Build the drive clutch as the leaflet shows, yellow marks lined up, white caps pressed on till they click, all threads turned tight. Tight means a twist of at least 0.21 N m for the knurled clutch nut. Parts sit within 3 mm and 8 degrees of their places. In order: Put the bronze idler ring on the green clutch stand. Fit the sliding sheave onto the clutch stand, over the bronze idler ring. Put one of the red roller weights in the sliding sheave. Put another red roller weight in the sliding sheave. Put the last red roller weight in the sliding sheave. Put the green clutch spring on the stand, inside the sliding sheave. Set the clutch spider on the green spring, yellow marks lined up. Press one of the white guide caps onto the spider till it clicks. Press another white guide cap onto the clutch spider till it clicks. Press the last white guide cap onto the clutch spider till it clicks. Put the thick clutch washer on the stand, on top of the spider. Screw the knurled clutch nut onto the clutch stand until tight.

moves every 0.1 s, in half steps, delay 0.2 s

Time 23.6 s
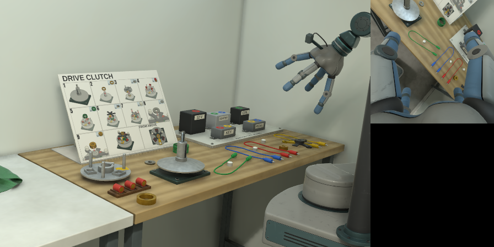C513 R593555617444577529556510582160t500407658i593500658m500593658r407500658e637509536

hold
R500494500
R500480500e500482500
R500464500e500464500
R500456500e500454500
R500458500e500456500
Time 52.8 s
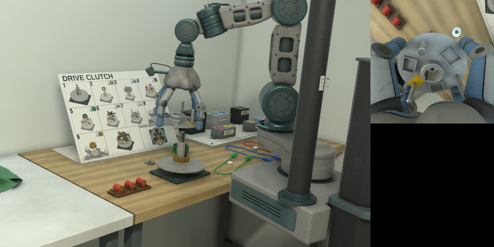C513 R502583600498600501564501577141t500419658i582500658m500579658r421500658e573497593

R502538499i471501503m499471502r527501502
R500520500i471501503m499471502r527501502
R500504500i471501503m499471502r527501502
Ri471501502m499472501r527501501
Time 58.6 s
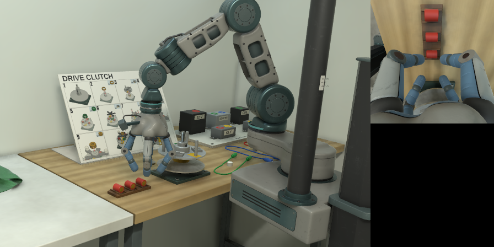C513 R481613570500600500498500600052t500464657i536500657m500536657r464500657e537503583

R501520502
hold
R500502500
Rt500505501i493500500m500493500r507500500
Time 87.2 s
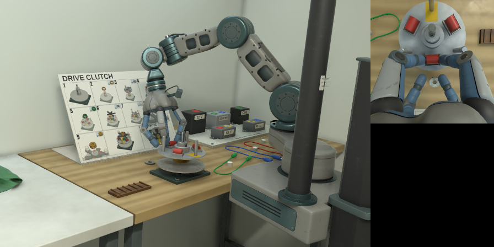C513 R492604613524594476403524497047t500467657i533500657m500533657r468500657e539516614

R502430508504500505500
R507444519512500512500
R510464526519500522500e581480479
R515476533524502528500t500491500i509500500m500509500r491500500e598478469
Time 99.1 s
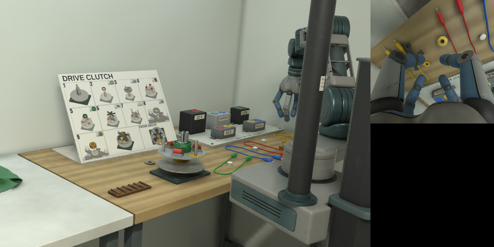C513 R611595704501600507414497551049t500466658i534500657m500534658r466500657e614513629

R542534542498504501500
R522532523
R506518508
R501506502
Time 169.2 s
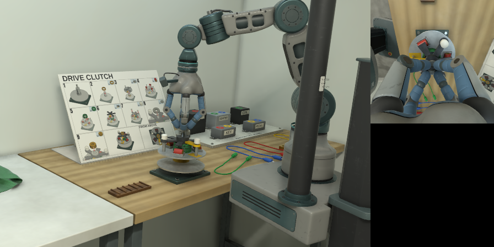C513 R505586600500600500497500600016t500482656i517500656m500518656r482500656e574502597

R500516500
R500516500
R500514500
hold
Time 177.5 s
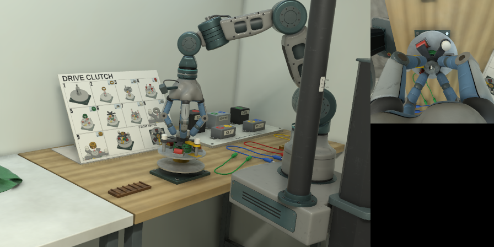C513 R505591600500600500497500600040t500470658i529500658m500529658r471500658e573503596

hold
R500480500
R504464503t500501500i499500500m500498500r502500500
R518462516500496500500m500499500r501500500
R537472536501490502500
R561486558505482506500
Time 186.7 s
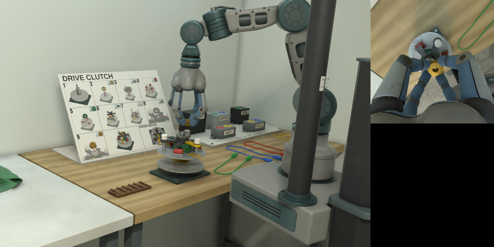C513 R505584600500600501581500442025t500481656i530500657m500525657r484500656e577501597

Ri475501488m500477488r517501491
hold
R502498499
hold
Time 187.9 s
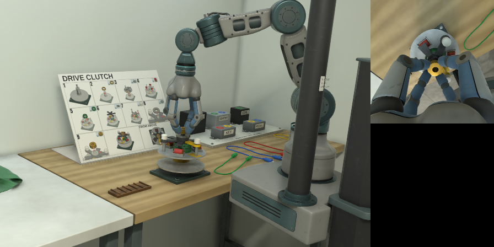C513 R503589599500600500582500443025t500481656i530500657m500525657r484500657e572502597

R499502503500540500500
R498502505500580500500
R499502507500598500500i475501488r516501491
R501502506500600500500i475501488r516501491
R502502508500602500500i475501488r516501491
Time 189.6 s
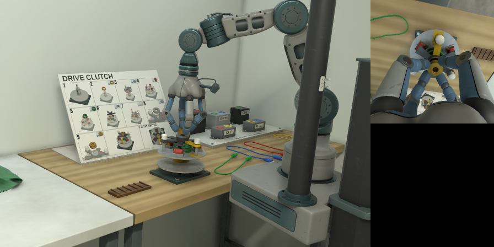C513 R506589602499600500400499499025t500481656i529500657m500525657r484500657e575503597

R508502494500600500500i475502487r516502491
R506500493499600498500i475502487r516502491
R506500493499600498500i475502488r516502492
R503500492499600498500i475502488r515502492
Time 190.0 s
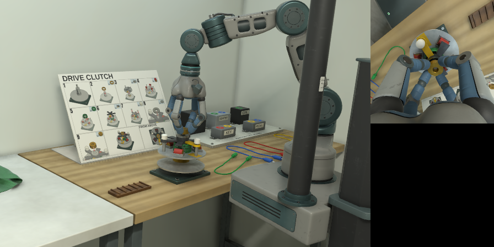C513 R507589601499600500424499565025t500481656i530500657m500525657r484500657e576503596

R503500492500600500500i475502488r515502492e501508493
R501500493500600500500i475502488r515502492
R500500491500600500500i475502488r515502492
R498500492499600498500i475502488r515502492
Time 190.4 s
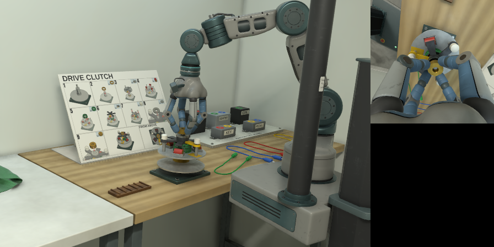C513 R507589600500600500477500597025t500481656i530500657m500525657r484500657e576503595

R497500493500600500500i475502488r515502492
R496500495500600500500i475502488r515502492
R496500495500600500500i475502488r515502492
R494500496500598500500i475502488r515502492
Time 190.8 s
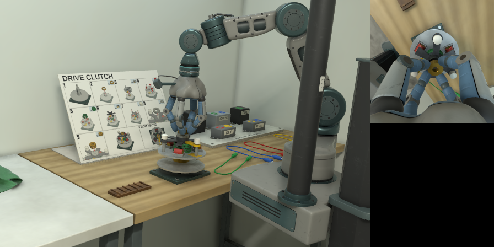C513 R506589599500600500548500588025t500481656i530500657m500525657r484500657e576504595

R495500498500592500500i475502488r515502492
R497500499498560501500i475502488r515502492
R499500498i475502488r515502492
R501500497500504500500i475502488r515502492
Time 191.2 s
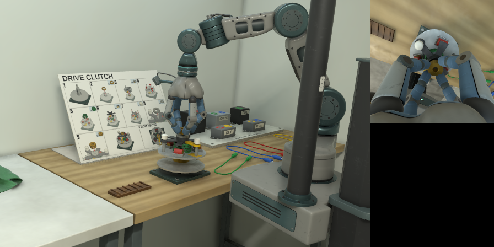C513 R505589598500600500593500536025t500481656i530500657m500525657r484500657e574505595

Ri475502487r515502492
Ri474502487r515502492
Rt500506497i487501495m500488495r508501496
Rt500501500i500500501m500501500r499500500
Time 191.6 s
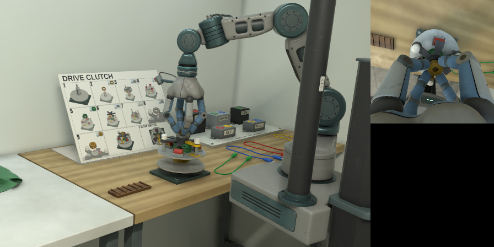C513 R505589598500600500597500525026t500481657i531500657m500525657r483500657e574505595

Rt500498500i502500500m500502500r498500500
Rt500496500i504500500m500504500r496500500
Rt500491500i506500499m500506500r487500500
Rt500490500i507500499m500506500
Rt500493500i504500500m500501500
Ri499500500m500499500
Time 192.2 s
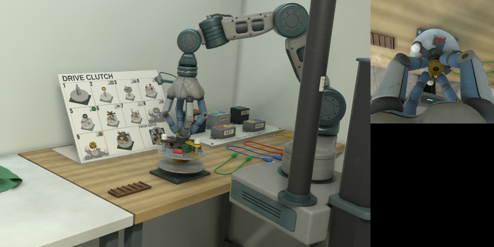C513 R505589598500600500597500526037t500474657i535500657m500530657r476500657e574505595

R501500506i494500500
R502500513i492500500e503506501
R502500514500476500500t500500501e503506501
R503500507500432500500e503502501
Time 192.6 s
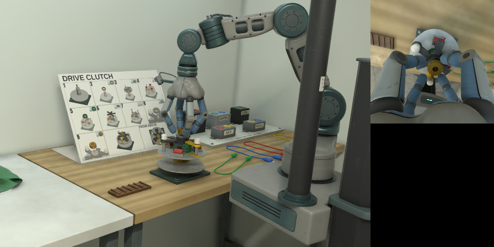C513 R505589599500600500597500526042t500469657i535500657m500530657r470500657e574505595

R501500502500398500500
R500500500500388500500
R500498500500388500500
R500500500500388500500
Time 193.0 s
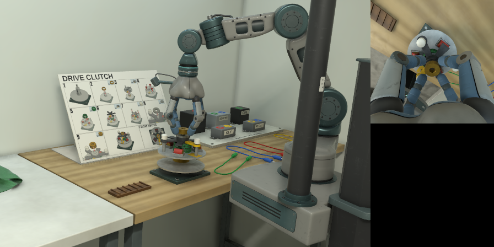C513 R505589600500600500571500571042t500469658i530500657m500530657r470500657e575505595

R498500501500386500500
R500500500500386500500
R500500500500388500500
R500500500500388500500
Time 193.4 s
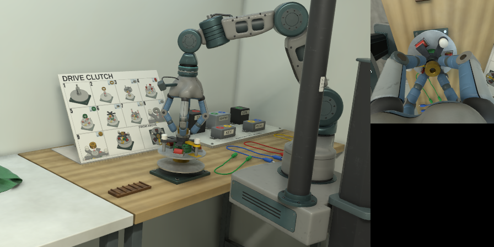C513 R505589600500600500496500600042t500469658i530500657m500530657r470500657e575504596

R500500500500388500500e499504498
R500500500500386500500
R502500499500386500500
R500500500500388500500
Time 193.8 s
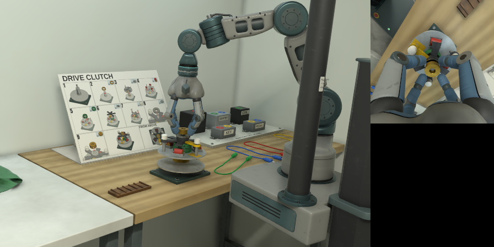C513 R505589600500600500425500566042t500469658i530500657m500530657r470500657e575504596

R500500500502388499500
R500498500502386499500
R500500500500386500500
R498500501500388500500
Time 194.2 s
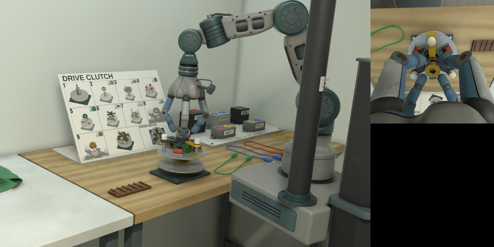C513 R505589600500600500401500490042t500469658i530500657m500530657r470500657e575503596

R500500500500388500500
R500500500502388499500
R500500500500388500500e499504498
R500500500500386500500
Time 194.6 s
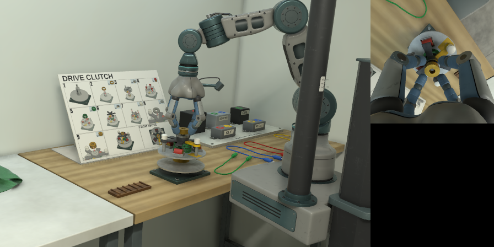C513 R505589600500600500440500420042t500469658i530500657m500530657r470500657e574502597

R502500499500386500500
R499500498500388500500
R500500500500388500500
R500500500500386500500
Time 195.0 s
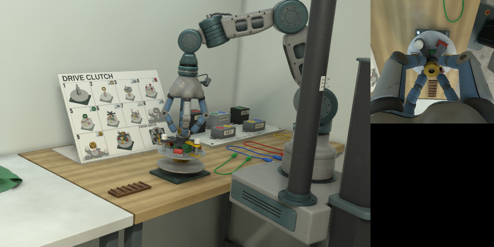C513 R505589600500600500517500402042t500469658i530500657m500530657r470500657e574502597

R500500500500386500500
R500500500500388500500
R500500500501412502500
R500500500501456502500
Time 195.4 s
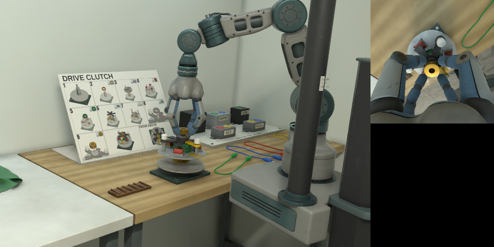C513 R505589600501600500584499446042t500469658i530500657m500530657r470500657e573501597

R500500500500488500500
hold
Rt500506499i496500500m500496500r504500500
Rt500506499
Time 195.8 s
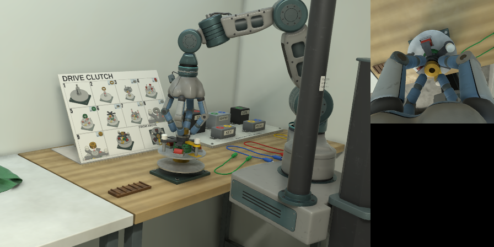C513 R505589600500600500596500473042t500469658i530500657m500530657r470500657e574501597

Rt500505500i496500501m500496500r504500500
Rt500504500i496500500m500496500r504500500
Rt500499500i496500500m500496500r504500500
Rt500498500i495500500m500496500r504500500
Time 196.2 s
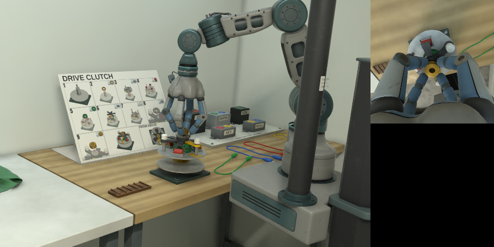C513 R505589600500600500596500473033t500475657i526500657m500526657r473500657e574501597

Ri501500500m500496500r505500500
Rt500505499i495500498m500495498r505500498
Rt500511496i486500493m500487493r514500493
Rt500515493i479500489m500480489r520500489
R500500500500524500500t500511495i483500492m500484492r516500492
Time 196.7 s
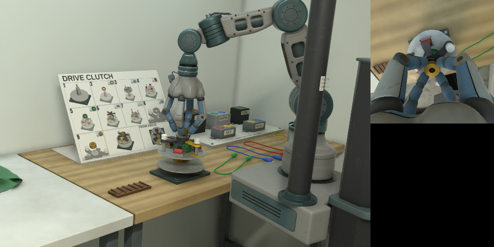C513 R505589600500600500596500473028t500476657i524500657m500523657r477500657e573501597

R500498500500568500500t500510496e504506498
R501498502500602500500
R503498501500614500500t500511495i482500491m500483491r517500491
R501498502500616500500t500513494i479500490m500480490r520500490
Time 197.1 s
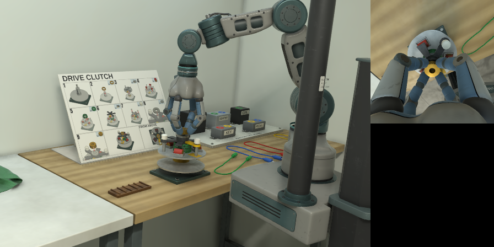C513 R505590600500600500583500444027t500476657i524500657m500522657r478500657e574502597

R503498501500616500500t500515493i477500488m500478488r522500488
R503498501500614500500
R503498501499614498500e504506498
R503498501499616498500
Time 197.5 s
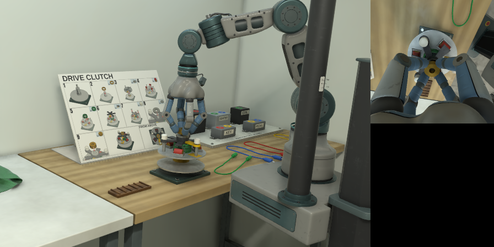C513 R505590600499600500515500401027t500477657i523500657m500522657r478500657e574502597

R503498501500616500500
R502498499500614500500
R504498498500614500500
R504498498500614500500
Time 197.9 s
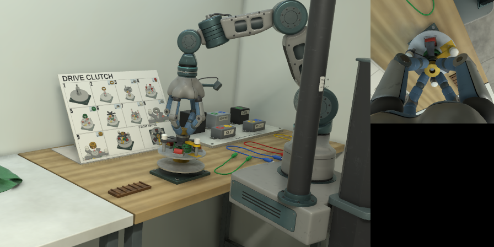C513 R505590600500600500437500423027t500477656i523500657m500522657r478500657e574503596

R504498498499614498500
R504498498499614498500e501508497
R504498498500614500500
R504496498500614500500
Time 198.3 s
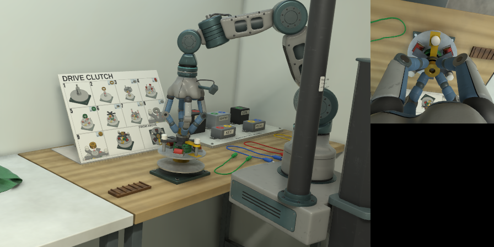C513 R505590600500600500400500494027t500477656i523500657m500522657r478500657e574503596

R504498498500614500500
R504496498500614500500i478501488m499478488r522501488
R504496498500616500500i478501488m499478488r522501488
R502496499498616501500i478501488m499478488r522501488
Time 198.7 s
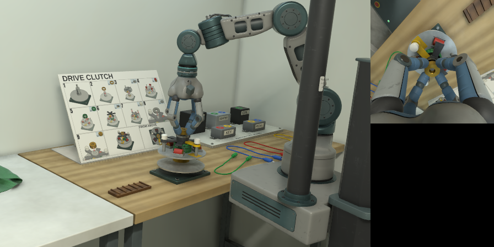C513 R505590600500600501429500570027t500477656i523500657m500522657r478500657e574504596

R502496499500614500500i478501488m499478488r522501488e505506497
R502496499500614500500i478502488m499478488r522502488
R501496497500614500500i477502488m499478488r522502488
R501496497501614502500i477502488m499478488r522502488
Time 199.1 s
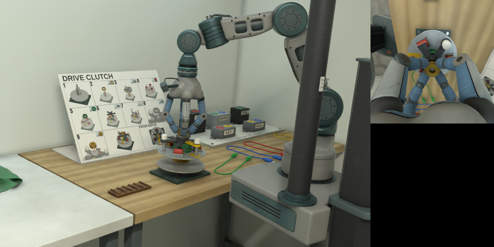C513 R505590600501600500514500599027t500477656i523500657m500522657r478500657e574505596

R502496499501614502500i477502488m499478488r522502488
R502496499500614500500i477502488m499478488r522502488
R500496500500614500500i477502488m499478488r522502488e505506496
R500496500500590500500i477502488m499478488r522502488
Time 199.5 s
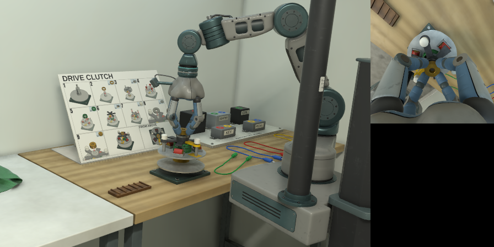C513 R505590600500600500576500565027t500477657i523500657m500522657r478500657e575505595

R502496499501546502500i478502488m499478488r522502488
R500496500500514500500i477502488m499478488r522502488
Rt500512495i481502491m499482491r518502491
Rt500510496i484502493m499485493r515502493
